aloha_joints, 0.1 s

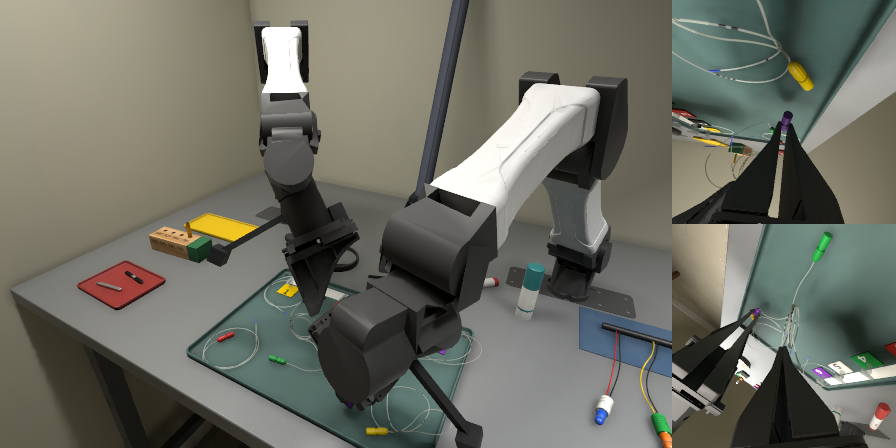R joints 37 13 104 30 70 -92, 419 -12 93, 20 58 -79, -66 -52 -55, 1. L joints 19 41 71 59 49 -76, 474 70 34, -11 -66 -74, 99 -16 -1, 7. Camera 751 217 422, -77 -44 -46, -49 87 -1
[0.337, 0.717, 1.244, 1.032, 0.852, -1.333, 0.09, 0.639, 0.226, 1.815, 0.531, 1.222, -1.597, 0.01]

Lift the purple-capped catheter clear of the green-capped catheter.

[0.337, 0.718, 1.250, 1.022, 0.851, -1.337, 0.04, 0.639, 0.226, 1.815, 0.531, 1.222, -1.597, 0.00]
